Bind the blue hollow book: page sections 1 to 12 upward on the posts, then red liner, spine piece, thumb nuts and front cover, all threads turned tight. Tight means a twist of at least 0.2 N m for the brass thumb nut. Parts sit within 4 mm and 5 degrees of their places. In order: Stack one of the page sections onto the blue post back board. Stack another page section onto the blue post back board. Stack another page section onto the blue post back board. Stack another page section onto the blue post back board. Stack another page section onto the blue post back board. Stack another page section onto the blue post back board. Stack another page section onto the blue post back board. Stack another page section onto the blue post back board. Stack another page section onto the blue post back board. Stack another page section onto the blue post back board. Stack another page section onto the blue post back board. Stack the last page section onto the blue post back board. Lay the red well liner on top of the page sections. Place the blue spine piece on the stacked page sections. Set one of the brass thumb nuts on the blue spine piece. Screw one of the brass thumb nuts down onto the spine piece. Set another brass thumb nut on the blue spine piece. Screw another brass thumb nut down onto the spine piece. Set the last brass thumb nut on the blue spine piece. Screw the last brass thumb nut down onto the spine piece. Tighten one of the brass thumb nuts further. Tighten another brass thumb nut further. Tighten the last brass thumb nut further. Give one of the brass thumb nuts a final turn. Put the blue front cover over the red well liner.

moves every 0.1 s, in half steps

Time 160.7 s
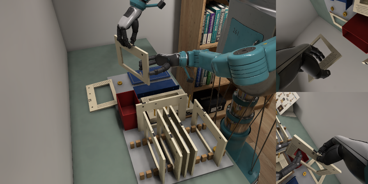C539 R492602449500600500419500441003t515538624i524555626m506556625e537561532 L508622432421503438562501421045t515483624i523423625m506423625e578588380

hold
Lt500497500i500502500m500503500
Lt500491500i500508500m500509500
Lt500488500i500511500m500512500
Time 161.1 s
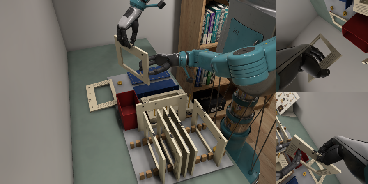C539 R492602449500600500419500441003t515538624i524555626m506556625e537561532 L508622432422503438562500422035t515478624i523428625m506429626e577588381

Lt500489500i500511500m500512500
Lt500501500i500505500m500501499
Lt501494498i500500499m500503498
Lt502485496i499503499m500506497
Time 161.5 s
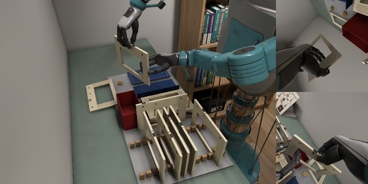C539 R492602449500600500419500441003t515538624i524555626m506556625e537561532 L508622432422503438562501422031t515477624i524431625m507431625e577588381

Lt502480495i499505498m500508497
Lt502483495i499507498
Lt501482496i499509498m499511497
hold
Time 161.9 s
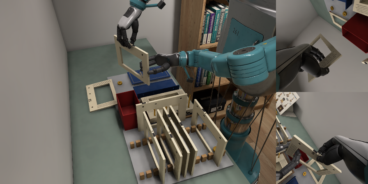C539 R492602449500600500419500441003t515538624i524555626m506556625e537561532 L508622432422503438562500422029t515475624i523431625m507431625e577588381

hold
Lt502482495
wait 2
R500500500t501510497i499495498m500496499
Rt501500500i500499500m500499500
Rt500499500i500501500m500501500
Rt500499500i500502500m500502500
Rt500499500i500502500m500503500
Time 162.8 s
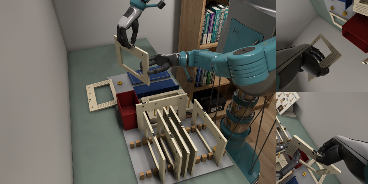C539 R492602449500600500419500441007t515535625i524557626m506558625e537561532 L508622432422503438562500422029t515475624i523432625m506432626e577588381

Rt500498500i500503500m500503500
Rt500494500i500507500m500506500
hold
hold
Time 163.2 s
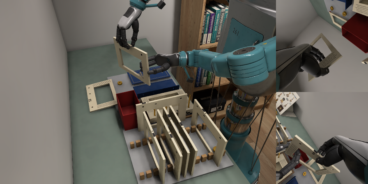C539 R492602449500600500419500441017t515531625i524563626m506563625e537561532 L508622432422503438562500422029t514475624i523432625m506431626e577588381

hold
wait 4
R500498500
R500496500
R502482501
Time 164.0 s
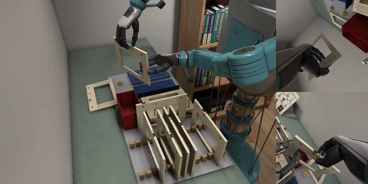C539 R492602449500600500419500441020t515530625i524564626m506564625e537561532 L508622432422503438562500422029t514475624i523432625m506431626e577588381

R501462502 L502500501502500501500
R505460512 L505500504505498497500
R510478530 L511502505509492492500
R517502555500498500500 L516504509512486487500
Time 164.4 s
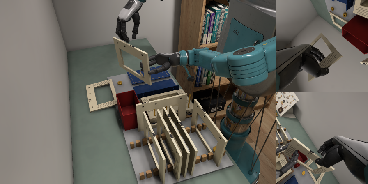C539 R493595452500600500419500441020t515530625i524564626m506564625e538558535 L509623433423507436564501423029t514475624i523432625m506431626e577588381

R522520578500496500500 L523504515515482484500
R526532592500494500500 L526504518520478481500
R530536595500494500500 L528504517523476480500
R530536595501494498500e533520596 L529506515522478482500
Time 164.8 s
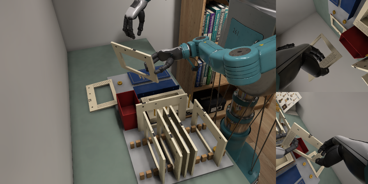C539 R498600468499600499421499438020t515530625i524564626m506564625e542563554 L514624435434523428574501432029t514475624i523432625m506431626e576591386

R530534595e541516592 L527506514524478484500t504482495i499507498m499511495
R528534592501496498500 L527506514526476485500e494514525
R528532588500494500500 L527504514526476485500
R522526572 L527504514526478485500
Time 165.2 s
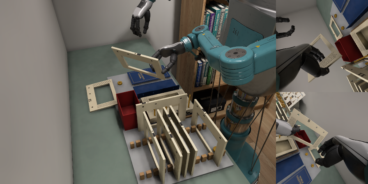C539 R504607487499600499423499436020t515530625i524564626m506564625e552567573 L520626438451544425584502446029t515475624i523432625m506432625e575595391

R515518546502498499500 L528506513527478487500
R508510523 L526506510528476490500
R503504509 L526506510528476490500
L528506513528478492500
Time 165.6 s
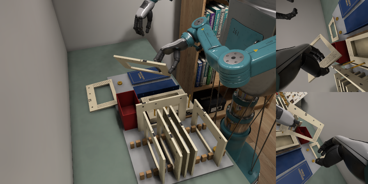C539 R507611497500600500425500434020t515530625i524564626m506564625e556569579 L528629441471565430593502464029t516475624i523431625m506432625e575600394

L528506513528478492500
L526506512529478494500e498502506
L526506510529476494500e490474497
L529506509528476496500e491468495
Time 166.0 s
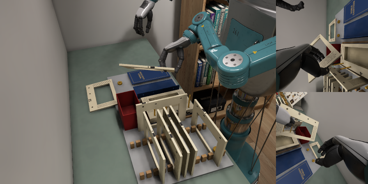C539 R507611497500600500424500434020t515530625i524564626m506564625e556569579 L534631444486580442598503480029t516475624i523431625m506432625e575600396

L529506509528478496500e497476491
L528508511530478499500e499486489
L528508511530478499500e500490487
L529508509529478501500t501482495m500510496e503502489
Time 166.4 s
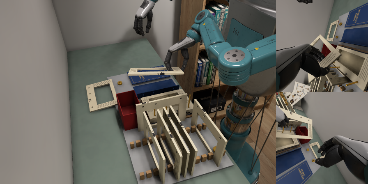C539 R507611497500600500424500434020t515530625i524564626m506564625e556569579 L540633446495590456600503495029t516475624i523431625m506432625e575597393

L531506509530478503500e506506487
L531508509530476503500e507508485
L531508509530476505500e506510487
L529510509527478506500e508514488
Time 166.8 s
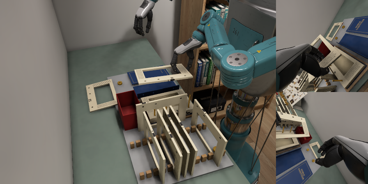C539 R507611497500600500424500434020t515530625i524564626m506564625e556569579 L547635449499598480599504515029t516475624i523431625m506432625e576598390

L527512508525480506500e510516488
L523520507520484504500e507510490
L515532505513490504500e505504491
L508544502e501496490
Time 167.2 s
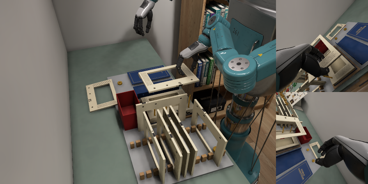C539 R507611497500600500424500434020t515530625i524564626m506564625e556569579 L552638451498600494596504526029t516475624i523431625m506432625e578601388

L502552501502498501500t500483495e500492494
L501554498e501502496
L501550498e505514497
L500540500
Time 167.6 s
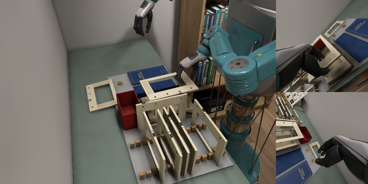C539 R507611497500600500424500435020t515530625i524564626m506564625e556569579 L552651451498600496596504528029t515475624i523431625m506431625e578601387

L499522502
L502510501
hold
L500500500
